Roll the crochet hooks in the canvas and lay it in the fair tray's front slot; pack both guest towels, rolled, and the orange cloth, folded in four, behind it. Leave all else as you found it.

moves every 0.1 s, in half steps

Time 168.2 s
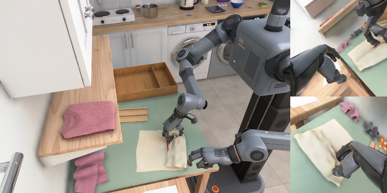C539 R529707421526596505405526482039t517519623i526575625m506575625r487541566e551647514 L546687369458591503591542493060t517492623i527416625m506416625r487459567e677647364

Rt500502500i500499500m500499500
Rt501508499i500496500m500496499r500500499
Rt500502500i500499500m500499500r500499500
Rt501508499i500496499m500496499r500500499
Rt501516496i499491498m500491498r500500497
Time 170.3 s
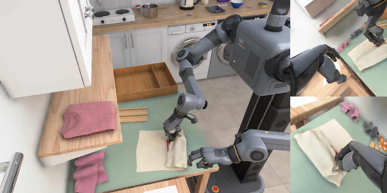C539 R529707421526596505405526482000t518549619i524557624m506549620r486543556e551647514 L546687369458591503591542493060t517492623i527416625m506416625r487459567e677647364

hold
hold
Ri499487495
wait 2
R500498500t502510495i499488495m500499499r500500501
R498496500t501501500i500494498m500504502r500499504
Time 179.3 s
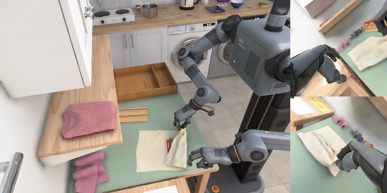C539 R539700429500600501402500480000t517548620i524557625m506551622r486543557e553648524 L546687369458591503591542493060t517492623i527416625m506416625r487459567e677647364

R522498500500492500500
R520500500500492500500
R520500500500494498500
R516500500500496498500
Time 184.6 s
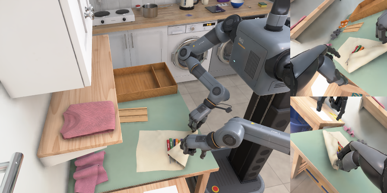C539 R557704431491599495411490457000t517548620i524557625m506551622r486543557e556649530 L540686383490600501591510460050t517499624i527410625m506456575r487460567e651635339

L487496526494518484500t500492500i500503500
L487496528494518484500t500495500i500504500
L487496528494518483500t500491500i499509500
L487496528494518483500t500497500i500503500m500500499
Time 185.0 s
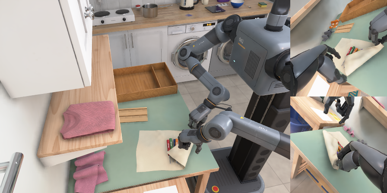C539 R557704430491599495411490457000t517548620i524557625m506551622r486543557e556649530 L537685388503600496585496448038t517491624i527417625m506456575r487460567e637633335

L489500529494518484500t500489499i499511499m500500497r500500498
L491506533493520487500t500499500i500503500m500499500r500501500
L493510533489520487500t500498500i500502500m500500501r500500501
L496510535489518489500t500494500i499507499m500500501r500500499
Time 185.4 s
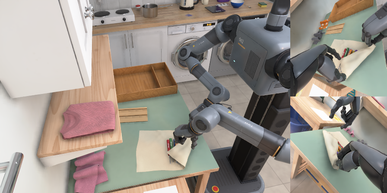C539 R557704430491599495411490457000t517548620i524557625m506551622r486543557e556649530 L536687395512599488576483437032t517487624i526421625m506456575r487460567e624635336

L496512535489518489500t500499500i500499500r500499500
L496512537489520489500i500498500
L496512537489520487500r500500501
L498512536489518487500
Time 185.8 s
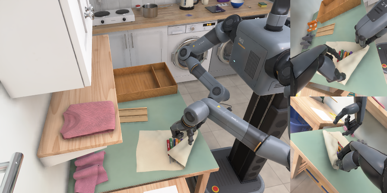C539 R557704430491599495411490457000t517548620i524557625m506551622r486543557e556649530 L535690402519596477564470429031t517486624i526421625m506456575r487459567e612638339

L497512532489516489500
L497510528491516491500
L497508524491514493500
L498508522493512495500
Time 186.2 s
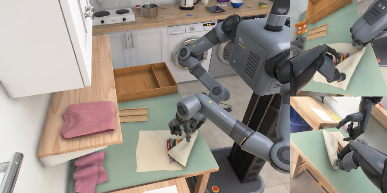C539 R557704430491599495411490457000t517548620i524557625m506551622r486543557e556649530 L535692408522592468553461425031t517486624i526421625m506456575r487460567e602641344

L500506518495508494500
L499504512496506496500
L499502506498504498500
hold
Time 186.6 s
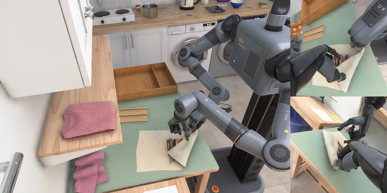C539 R557704431491599495411490457000t517548620i524557625m506551622r486543557e556649530 L535693410523591465549458424031t517486624i526421625m506456575r487460567e599642346

hold
L500502500
L500506500
L500512502
L500514502
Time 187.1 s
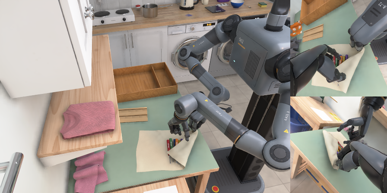C539 R557704430491599495411490457000t517548620i524557625m506551622r486543557e556649530 L535694410523591465549458424031t517486624i526421625m506456575r487460567e599642347

L500518500
L500522500
L502522500
L502522500
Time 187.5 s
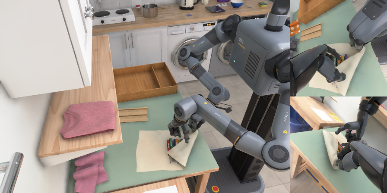C539 R557704430491599495411490457000t517548620i524557625m506551622r486543557e556649530 L535698410523591465549458424031t517486624i526421625m506456574r487460567e599643347

L500522500
L500522500
L500518500
L500516500
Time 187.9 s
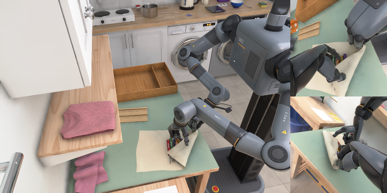C539 R557704431491599495411490457000t517548620i524557625m506551622r486543557e556649530 L535703410523591465549458424031t517486624i526421625m506456575r487460567e600645348

L500512500
L500508500
hold
hold
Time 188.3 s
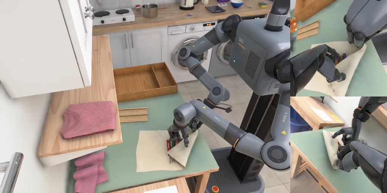C539 R557704430491599495411490457000t517548620i524557625m506551622r486543557e556649530 L534705410523591465549458424031t517486624i526421625m506456575r487460567e600645348

hold
L502500500t500497500i500502500
L504502498t500491499i499507499m500500499r500500498
L504502496t500496500i500505500m500500501r500501500
L504502496t500494499i499506499m500500499r500500499
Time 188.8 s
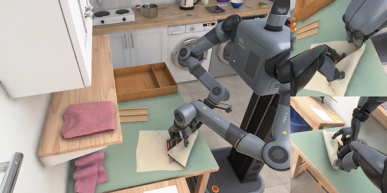C539 R557704430491599495411490457000t517548620i524557625m506551622r486543557e556649530 L535705409523591465549458424023t517481623i526426625m506456575r487460566e601645348

L504502496t500500501i500500501m500500501r500500501
L504502496t500499500i500502500
L504500496t500491499i499509499m500500499r500500499
L503502494t500496500i500504500m500501500r500500501
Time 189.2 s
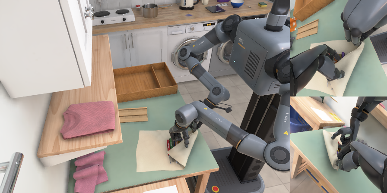C539 R557704431491599495411490457000t517548620i524557625m506551622r486543557e556649530 L536706409523591465549458424014t517475623i525433624m506456574r487460566e602645347

L503502494t500497500i500503500m500500501r500500501
L504502496t500497500i500503500m500501500r500499500
L504502496t501488497i499512497m500500497r500500497
L504502496t500498500i500502500m500499500r500501500
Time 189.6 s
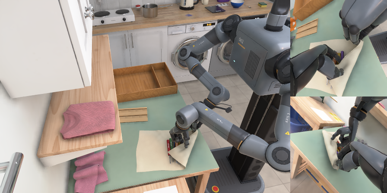C539 R557704430491599495411490457000t517548620i524557625m506551622r486543557e556649530 L537706407523591465549458424007t517471623i525438624m506457574r487459566e603645347

L502502498t500499501i500501501m500499501r500501501
L498502502i500499502m500500502
L498502504t500498501i500502501
L498502504t500496500i500504500
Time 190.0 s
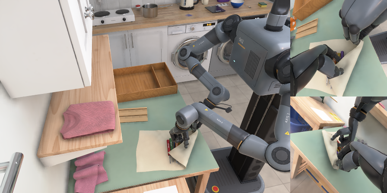C539 R557704431491599495411490457000t517548620i524557625m506551622r486543557e556649530 L536707408523591465549458424005t517469624i525439625m506456575r487460567e603645347

L496502504t500495500i500504500
L496502504t500495498i499505498m500500499
L496502504t501488496i499513495m500500497r500500498
Lt500497500i500504500m500499500r500499500
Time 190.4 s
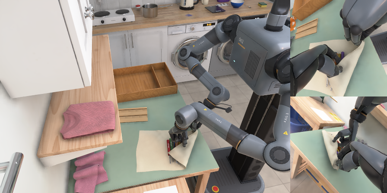C539 R557704430491599495411490457000t517548620i524557625m506551622r486543557e556649530 L536707409523591465549458424000t517462622i524447623m506456573r487460566e602646348

L498502502t499501502i500499502m500500501
Lt501496499i500504499m500500501r500499500
Lt502483494i499516493m500500497r500500497
Lt503475489i498523487
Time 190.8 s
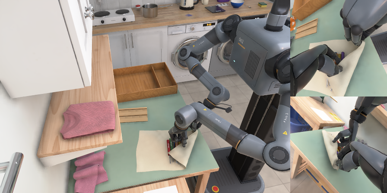C539 R557704430491599495411490457000t517548620i524557625m506551622r486543557e556649530 L536708409523591465549458424000t517461623i524448624m506456573r487459565e602646348

Lt503476490m500500497r500500497
Li498522488m500500497r500500497
Lt506481492m500500497r500500497
Li499516491m500500497r500500497
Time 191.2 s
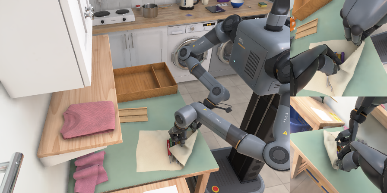C539 R557704430491599495411490457000t517548620i524557625m506551622r486543557e556649530 L536708409523591465549458424000t511453620i523455621m506456569r487459561e602646348

Lm500500497r500500497
Li499514492m500500497
Lm500500497r500499498
Lm500500497
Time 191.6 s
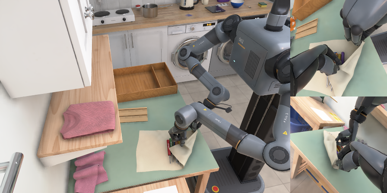C539 R557704430491599495411490457000t517548620i524557625m506551622r486543557e556649530 L536708409523591465549458424000t511452620i523457620m506455566r487459558e602646348

L502498500r500499499
L502496498500498502500r500499499
L502494498502496504500m500500499r500499499
L502492498504496504500
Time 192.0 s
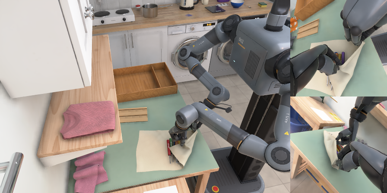C539 R557704430491599495411490457000t517548620i524557625m506551622r486543557e556649530 L536707409522592466551460424000t511451619i523458620m506455564r486457557e603646347

L504490498504496504500
L506488497506494503500
L506484495507492505500
L506482495507492507500
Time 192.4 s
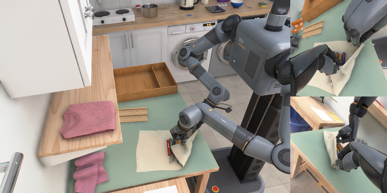C539 R557704430491599495411490457000t517548620i524557625m506551622r486543557e556649530 L537704408520594472556465425000t511451619i523459619m506455564r486457557e606645345

L506482495509492507500
L507486493509490505500
L509486493509490505500
L510486495509492507500
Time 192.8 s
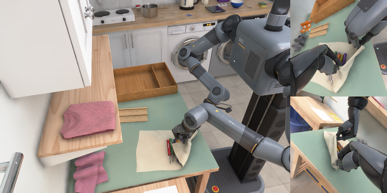C539 R557704430491599495411490457000t517548620i524557625m506551622r486543557e556649530 L538700407517596479563473427000t511450619i523460619m506455564r486457557e612643342

L509488493509492509500
L511490491507492507500
L511490491507492507500
L511492491507492509500
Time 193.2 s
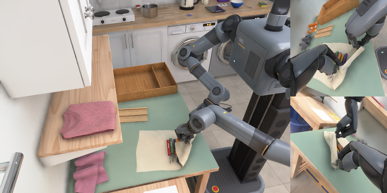C539 R557704430491599495411490457000t517548620i524557625m506551622r486543557e556649530 L541698405512598486569482429000t511450619i523460619m506455564r486457557e620641340

L511492491509492509500
L513492491509492507500
L513492493507492507500
L511492491507492509500
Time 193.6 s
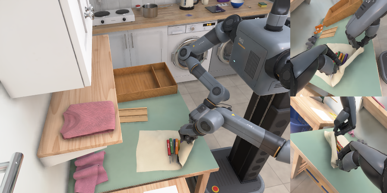C539 R557704430491599495411490457000t517548620i524557625m506551622r486543557e556649530 L543696404506600493574490433000t511450619i523460619m506455564r486457557e628639338

L511492493507494507500
L511492493507494507500
L507494493507494505500
L507496493504496504500
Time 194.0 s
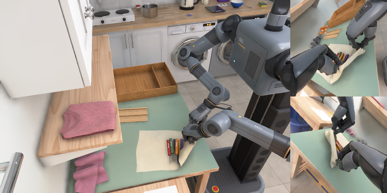C539 R557704430491599495411490457000t517548620i524557625m506551622r486543557e556649530 L545695403502600498577497436000t511450619i523460619m506455564r486457557e635637337

L506498495502498504500
L504498496502498504500
hold
Rt503515493
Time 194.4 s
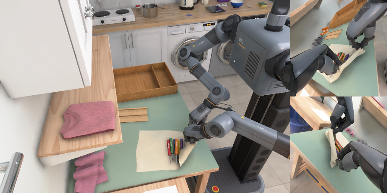C539 R557704430491599495411490457000t517548620i524557625m506551622r486543557e556649530 L546695402500600500578500437000t511450619i523460619m506455564r486457557e638636336

hold
Rm500494497
hold
hold
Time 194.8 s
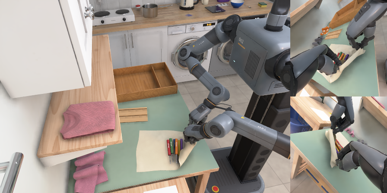C539 R557704430491599495411490457000t517548620i524557625m506551622r486543557e556649530 L546695402500600500578500437000t511450619i523460619m506455564r486457557e638636336

Rt502511495i499489496m500496498r500500501
Rt501497500i500498498m500505501r500499504
Rt500483503i501507500m500514502r500498508
Rt500478503i501510500m500515502r500500507
Rt499480503i501509500r500499505
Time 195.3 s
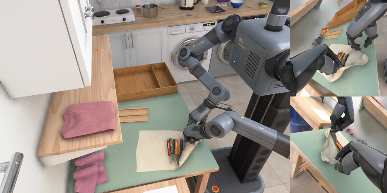C539 R557704431491599495411490457017t517531623i525565625m506565624r487541564e556649530 L546695402500600500578500437000t512448618i523463617m506455564r486457557e638636336

Rt500491501i500505500r500499503 Li499507496
Ri500501500
hold
hold
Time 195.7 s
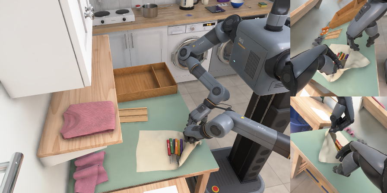C539 R557704431491599495411490457025t517526624i525568625m506567624r487540567e556649530 L546695402500600500578500437000t512448618i523463617m506455564r486457557e638636336

hold
hold
hold
hold
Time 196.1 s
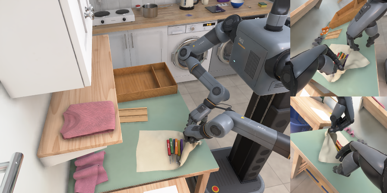C539 R557704431491599495411490457025t517526624i525568625m506567624r487540567e556649530 L546695402500600500578500437000t512447618i523464617m506455564r486457557e638636336

hold
hold
hold
hold
R498496500 L502500498500498500500
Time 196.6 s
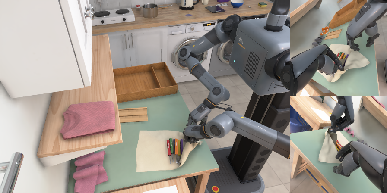C539 R557704430491599495411490457025t517526624i525568624m506567624r487540567e556649530 L546695402500600500578500437000t512447618i523464617m506455564r486457557e638636336

R498490502i500501500m500501500 L506500497500496500500t507491496
R498484504 L508500495500494500500
R498482504t500499500i500501500m500501500e490490503 L510500495500492500500
R496476504i500501500m500501500 L510500495502490502500
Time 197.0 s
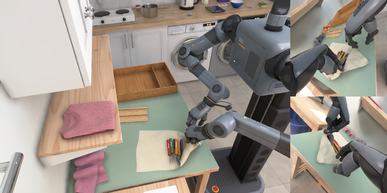C539 R556701431491599495411490456026t517525624i525569625m506569624r487540567e555648530 L547695401500600500581500441000t512447618i523464617m506455564r486457557e640636337

R495472507t500498500i500502500m500502500 L508500497502488504500
R489470507 L510500497500484504500
R483470510i500501500 L512502497500484504500
R477474512502502496500 L512502497502484504500
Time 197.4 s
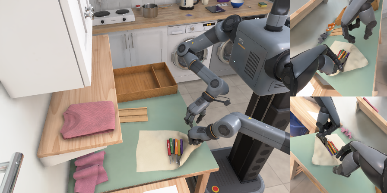C539 R553694433491600496410490457030t517524624i526570625m506570624r487540567e554645533 L549695400497600501587504451000t512447617i523464617m506455564r486457557e646638339

R471480513503504494500 L510502495502482504500
R467484513503504492500e489476513 L510502495501482506500
R465484514503504492500 L512502495501484506500
R463484514503504494500 L512502497502484504500
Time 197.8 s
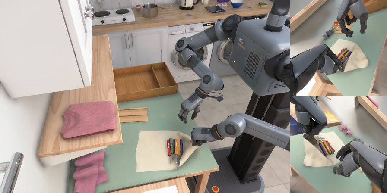C539 R546690436497600498409497459030t517524624i526570625m506570624r487540567e552640536 L552695399493600502592508462000t512447617i523464617m506455564r486457557e654642344

R463486516503504494500 L512502497502482504500
R463486516503504494500 L512502495500482504500
R463486514503504494500 L512502495500484504500
R463486514503504492500 L510502497502484504500
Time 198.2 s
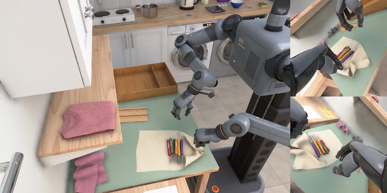C539 R538687440503600501408503462030t517524624i526570625m506570624r487540567e551636539 L554696398489599502596511475000t512447618i523464617m506455564r486457557e662645350

R463488514503504492500e491474511 L510502497503482506500
R471492509 L510504497500486504500
R486496503502502498500
hold
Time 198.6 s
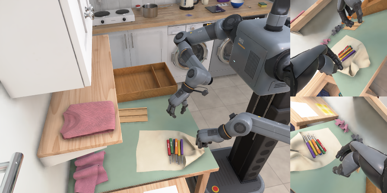C539 R534686441506600502407507464030t517524624i526570625m506570624r487540567e549632541 L555696398487599502598513483000t512447618i523464617m506455564r486457557e667647356

hold
R498502498 Lt506495499i500501500m500500498r500499498
Rm500499500 L498500500500502498500t504499501i500496501
R496504498 L498498500500504496500t504503503i501493502m500501501r500501501
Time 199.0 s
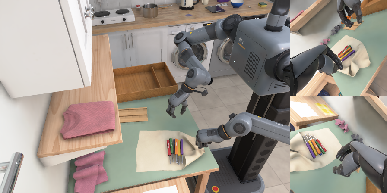C539 R533686441506600502407507464030t517524624i526570625m506570624r487540567e549633540 L555696398488599502598512482000t512448619i523462617m506454563r486457555e666647355

R494506497m500501500 L498498498498506496500t502510504i501486504m500501504r500503506
R494506497t500505500i500498500m500499500r500500499 L496498498497506494500t503517505i502480506m500502510r500503510
R494506497498498502500t500501500r500501500 L494498499497506492500t500516505m500501506
R489510495t500504500m500498500r500500499 L494498499497508492500t500518504i502481506r500500506
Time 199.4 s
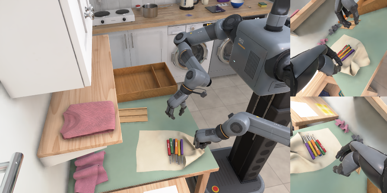C539 R532688440505600502407506463026t517526624i525569625m506569624r487541566e549633540 L554696397493600501597507477000t512461623i524445622m506456571r487460565e662646351

R487512495t500499500i500499500r500500501 L494496499497510492500t502510502i501490503m500500504
R487510495 L492496499497510492500t503508500i501493501
R489510493500500502500t500499500 L492498499497510490500t502504500i500497501
R489510493i500499500m500499500 L494498499497510490500t502506500i501494501
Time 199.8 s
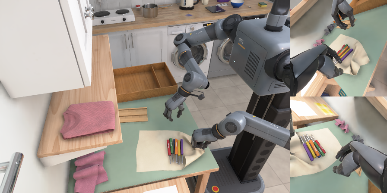C539 R529690439505600502407505463026t517526624i525568625m506568624r487540567e549634539 L553696397500600498595500469007t515470624i525437624m506456575r487460567e655644346

R489510495t500501500m500498500 L494498497497510492500t501503500i500497500
R487510495498498502500t500504499i500498499r500500499 L494498499497510492500t501506500i500494500
R487512495t500502500i500499500 L492496499495510490500t501502500i500499500
R487512495500500502500t500504499i500498500m500498499 L492496499495510490500t501506500i501495501
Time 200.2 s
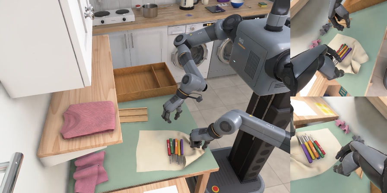C539 R526693438504600501407504462021t517528623i525566624m506566624r487540566e549635538 L551695396506600495592493462015t516475624i525432625m506456575r487460567e648642342

R487512495500500502500t500500501i500500501m500499500 L494498499497510490500t501502500i500498501
R489510493t500502500m500499500 L494498499497512490500t501506500i501494500
R489510493t500507498i500497499m500496499r500500498 L494498499497510492500t500501500i500499500
R489510493498500502500t499500500i500498500m500499500r500500501 L492498499497510492500t500506500i501495500
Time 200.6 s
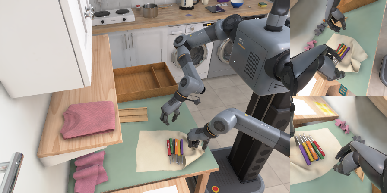C539 R523695436503600501407503462014t517533622i525564624m506563624r487540565e549636536 L550695396512599492588486455021t517480624i526427625m506456575r487460567e642641340

R487510495t500498501r500500501 L492498499497510490500t500501500i500499500
R489510495t500500501i500499500m500501500r500500501 L494496497497510490500t500506500i501494500
R487510495500498502500t500500501i500499500m500499501 L494498499497510492500t500501500i500499500
R487510495 L494498499497510492500t500506500i500494500
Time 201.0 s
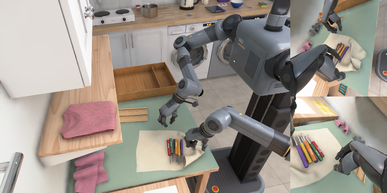C539 R521698435501600501408502462016t517531624i525563625m506564624r487540566e549637535 L549694395518598488583479449027t517484624i526423625m506456575r487460567e636640338

R489510493498500502500i500499500 L494498501497510490500t500501500i500499500
R489512493 L494502501495510490500t500506500i500494500
R489512495e495498494 L496504502495510492500t500506500i500495500
R490512497 L498506502495510494500
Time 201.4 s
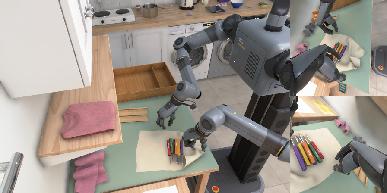C539 R518700434501600500408501462015t517531624i525563625m506563625r487540566e548637533 L548695395523596483578472444037t517490624i527417625m506456575r487460567e630640338

R491512495 L498508504493510493500
R491512495 L498510504493512493500
R492512497 L498510504495510494500
R490514497 L498512504495510494500
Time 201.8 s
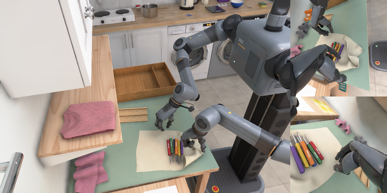C539 R516703433501600500408501462015t517531624i525563625m506563625r487540566e548638532 L548697396526594477571465439039t517492624i527416625m506456575r487460567e625641338

R491514495 L498510504493510493500
R492514497 L498510504493510493500
R492514497500498502500 L498510504493510493500
R494516497 L498510504495512494500
